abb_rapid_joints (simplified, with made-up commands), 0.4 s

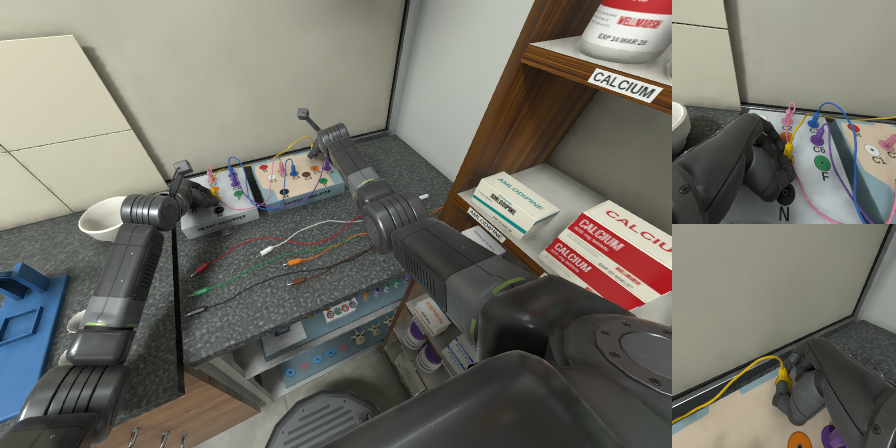R joints 64 4 -6 30 -4 -41 64, 788 -236 48, 47 39 -79, 68 -73 5, 1, tips 19 35 106, 19 58 109, 7 45 63, -10 43 56, -22 42 51. L joints 44 12 -28 74 21 -52 62, 676 85 52, 31 -61 -73, -92 -39 -6, 0, tips 18 -36 104, 18 -58 109, 6 -45 63, -10 -43 56, -22 -42 51. Torso joints 341. Base. Camera 69 -28 531, 62 -25 -75, -37 -93 1
T_ROB_R: MoveAbsJ [63.8,3.6,-6.0,30.1,-4.3,-41.1,63.8], v10, fine, tool0;
T_ROB_R: g_MoveTo 1.4;
T_ROB_R: Set_thumb [19.3,34.7,106.3];
T_ROB_R: Set_index [19.0,57.5,108.8];
T_ROB_R: Set_middle [6.7,44.6,63.0];
T_ROB_R: Set_ring [-10.0,42.9,56.1];
T_ROB_R: Set_little [-22.0,42.0,50.9];
T_ROB_L: MoveAbsJ [43.8,11.9,-28.1,74.4,21.2,-52.3,62.4], v10, fine, tool0;
T_ROB_L: g_MoveTo 0.0;
T_ROB_L: Set_thumb [17.8,-36.5,103.9];
T_ROB_L: Set_index [18.2,-57.7,109.0];
T_ROB_L: Set_middle [6.1,-44.7,62.7];
T_ROB_L: Set_ring [-10.4,-42.7,56.2];
T_ROB_L: Set_little [-22.1,-41.5,50.5];
Set_torso [341.2];
Set_base [0.0,0.0,0.0];

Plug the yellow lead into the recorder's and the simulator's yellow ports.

T_ROB_R: MoveAbsJ [63.7,3.7,-5.9,30.2,-4.2,-41.3,63.6], v10, fine, tool0;
T_ROB_R: g_MoveTo 0.0;
T_ROB_R: Set_thumb [18.5,55.1,92.4];
T_ROB_R: Set_index [22.6,35.5,93.2];
T_ROB_R: Set_middle [6.7,44.1,63.6];
T_ROB_R: Set_ring [-10.1,42.7,56.0];
T_ROB_R: Set_little [-21.6,42.0,50.8];
T_ROB_L: MoveAbsJ [43.8,11.7,-28.2,74.2,21.2,-52.4,62.5], v10, fine, tool0;
T_ROB_L: Set_thumb [18.8,-53.9,94.9];
T_ROB_L: Set_index [23.7,-35.6,91.5];
T_ROB_L: Set_middle [6.0,-44.7,62.6];
T_ROB_L: Set_ring [-10.6,-42.8,56.1];
T_ROB_L: Set_little [-21.0,-40.7,51.2];
